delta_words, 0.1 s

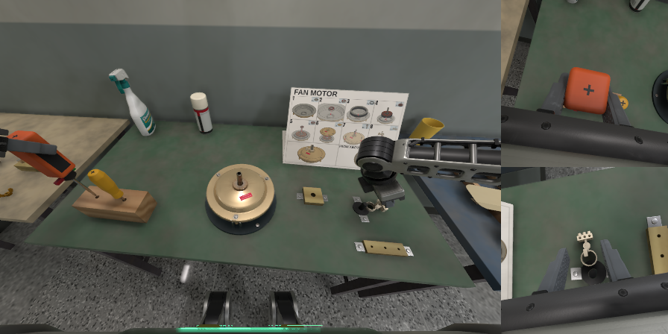R 386 418 258, 58 81 1, 1 1 -100, 44. L -451 239 263, 7 78 63, 99 0 -11, 42. Base. Head 0 49. Camera 497, 0 75 66, 100 0 0

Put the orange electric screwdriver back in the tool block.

R right 0 L right 1 down 9 tipaway 0 close 10 B500500500 E500499
